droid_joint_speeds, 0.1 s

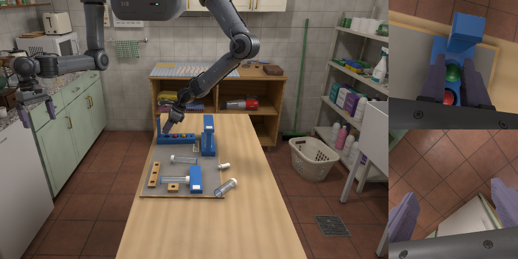R joints 7 -3 9 96 24 -100 77, 474 -299 244, 8 12 -99, 94 -34 4, 94. L joints 34 42 -126 102 14 -27 -147, 134 98 76, 12 -48 -87, -97 -25 0, 23. Torso joints 713. Base. Camera 1289 480 687, -88 -18 -45, -20 98 0

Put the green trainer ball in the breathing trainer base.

[0.00, 0.00, 0.00, 0.00, 0.00, 0.00, 0.00, 0.00, -0.06, -0.07, 0.01, -0.17, 0.02, 0.08, 0.02, 0.80, 0.000, 0.000, 0.000, 0.00]
